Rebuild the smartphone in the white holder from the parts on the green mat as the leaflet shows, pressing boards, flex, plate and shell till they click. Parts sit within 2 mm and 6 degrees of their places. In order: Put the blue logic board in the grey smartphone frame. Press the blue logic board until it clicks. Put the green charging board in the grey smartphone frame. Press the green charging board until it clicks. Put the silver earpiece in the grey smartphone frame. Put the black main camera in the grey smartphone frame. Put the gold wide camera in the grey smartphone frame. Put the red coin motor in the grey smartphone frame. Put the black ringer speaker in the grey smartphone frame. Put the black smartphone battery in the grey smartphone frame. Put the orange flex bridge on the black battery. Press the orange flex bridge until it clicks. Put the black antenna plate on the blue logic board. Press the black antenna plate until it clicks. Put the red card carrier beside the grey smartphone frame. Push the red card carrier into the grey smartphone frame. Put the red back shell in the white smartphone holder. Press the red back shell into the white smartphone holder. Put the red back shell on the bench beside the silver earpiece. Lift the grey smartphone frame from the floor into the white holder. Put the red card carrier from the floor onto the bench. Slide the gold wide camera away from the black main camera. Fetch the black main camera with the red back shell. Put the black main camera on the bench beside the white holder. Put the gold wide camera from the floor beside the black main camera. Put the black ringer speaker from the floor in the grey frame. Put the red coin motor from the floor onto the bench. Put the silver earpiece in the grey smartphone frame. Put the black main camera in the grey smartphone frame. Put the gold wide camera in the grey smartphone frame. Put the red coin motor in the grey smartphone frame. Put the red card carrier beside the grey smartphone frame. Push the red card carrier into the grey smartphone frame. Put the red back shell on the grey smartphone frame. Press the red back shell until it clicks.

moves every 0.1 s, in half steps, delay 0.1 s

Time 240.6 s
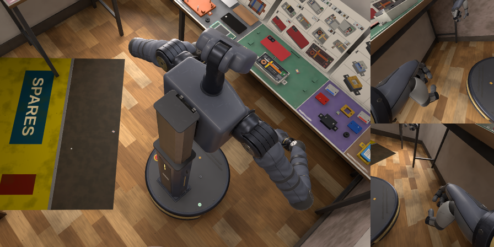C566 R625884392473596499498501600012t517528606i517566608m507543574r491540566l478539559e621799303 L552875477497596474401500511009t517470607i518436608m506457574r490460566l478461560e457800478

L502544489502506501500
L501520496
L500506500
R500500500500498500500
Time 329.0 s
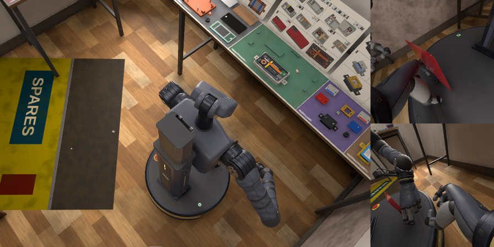C566 R587943387420558514515497599015t517526607i517568608m507543575r490540566l479539559e612876294 L556966391477596485448501585069t515495624i524411625m506411625r490460566l478461559e495898465

R427448468506554527500
R423460472506548524500e398474434
R421476478504538517500
R431494490502522510500
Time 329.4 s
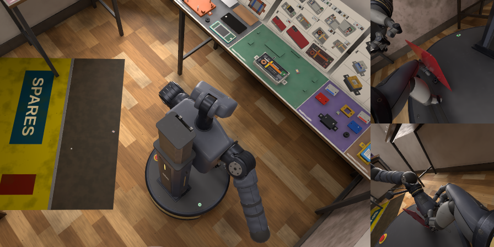C566 R571933382422543546550499586015t517526607i517568608m507543575r490540566l479539559e596867277 L556966391477596485448501585069t515495624i524411625m506411625r490460566l478461559e495898465

R446508498
R470508503
R489504501
hold
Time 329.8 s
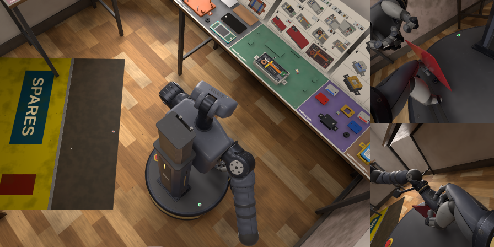C566 R562933382424541551556500583015t517526607i517568608m507543575r490540566l479539559e582868274 L556965391477596485448501585069t515495624i524411625m506411625r490460566l478461559e495898465

hold
R493504505
R485510511
R480512514
R480512514
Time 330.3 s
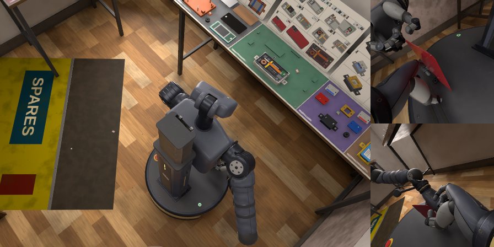C566 R561934383424541551556500583015t517526607i517568608m507543575r490540566l479539559e582869275 L556966391477596485448501585069t515495624i524411625m506411625r490460566l478461559e495898465

R482512514
R484512512
R489508506
R496502502
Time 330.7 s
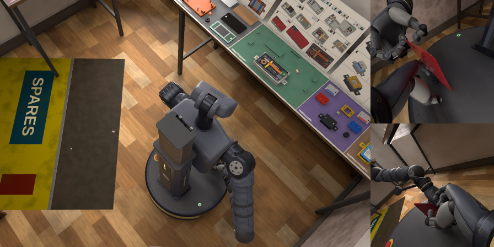C566 R557937386424540551556500583015t517526607i517568608m507543575r490540566l479539559e579873277 L556966391477596485448501585069t515495624i524411625m506411625r490460566l478461559e495898465

hold
hold
Rt500504500i500496500
Rt500505500i500495500
Ri501495500
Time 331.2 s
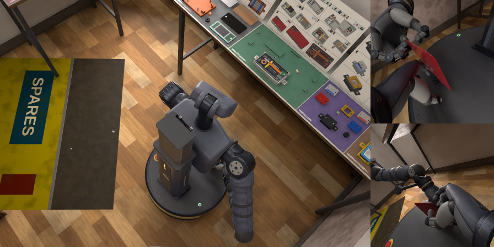C566 R556937386424541551556500583014t517526607i517568608m507543575r490540566l479539559e579873277 L556966391477596485448501585069t515495624i524411625m506411625r490460566l478461559e495898465

Ri501495500
Rt500501500i501495500
Rt500502500i500495500
Rt500503500i500495500
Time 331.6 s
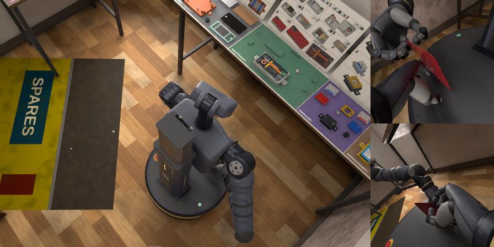C566 R556937386424541551556500583006t517531607i518561608m507543575r490540566l479539559e579873277 L556966391477596485448501585069t515495624i524411625m506411625r490460566l478461559e495898465

Rt500503500i500495500
Rt500504500i500495500
Ri501495500
Rt500503500
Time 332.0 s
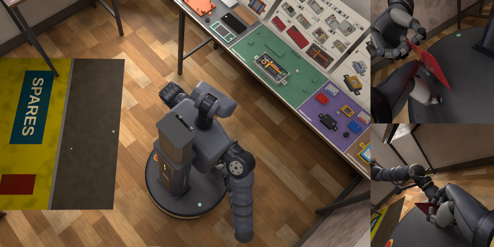C566 R556937386424541551556500583000t517534607i519555608m507543575r490540566l479539559e579873277 L556966391477596485448501585069t515495624i524411625m506411625r490460566l478461559e495898465

Rt500503499i500497499
Rt500503499
Rt500500499
Rt501502498i501497498m499500499l500500499
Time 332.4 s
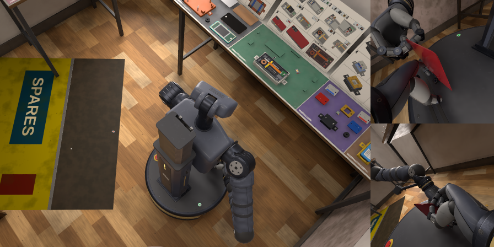C566 R556937386424541551556500583000t517538606i519552608m507543575r490540566l479539559e579873277 L556966391477596485448501585069t515495624i524411625m506411625r490460566l478461559e495898465

Rt501505497i501494496m500500497r500500497l500500498
Rt501507497i501493496l500500497
Rt501507497m500500497r500500497
Rm500500497r500500497l501500497
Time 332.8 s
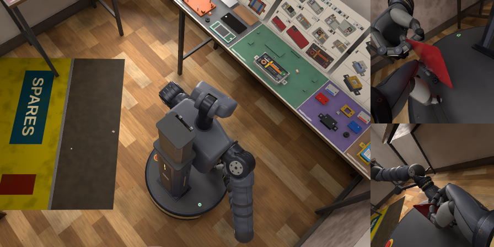C566 R556937386424541551556500583000t518538606i519550607m507543572r490540564l479539558e579873277 L556966391477596485448501585069t515495624i524411625m506411625r490460566l478461559e495898465

Rt501508497i502493496m500500497r500500497
Rm500500497r500500497l501501498
Rt501508496m500500497r500500497l500500498
hold
